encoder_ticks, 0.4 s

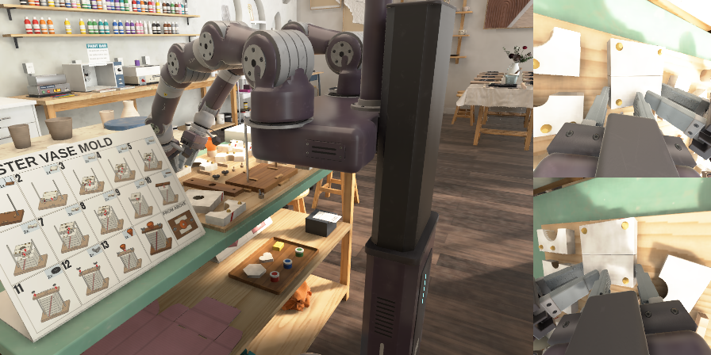R joints 4 77 13 48 47 35 -51, 646 -135 902, 29 40 -87, 22 -91 -35, 46. L joints -18 79 11 45 39 23 -18, 639 -56 902, 33 -37 -87, -11 -93 35, 46. Torso joints 851. Base. Camera -293 803 1307, 50 -80 -34, -85 -52 -3
2091,2919,2197,2598,2583,2443,1466,46,1845,2950,2177,2559,2497,2312,1838,46,851,0,0,2048

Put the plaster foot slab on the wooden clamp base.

2087,2880,2207,2623,2593,2458,1458,42,1842,2911,2190,2577,2515,2323,1821,42,851,0,0,2048
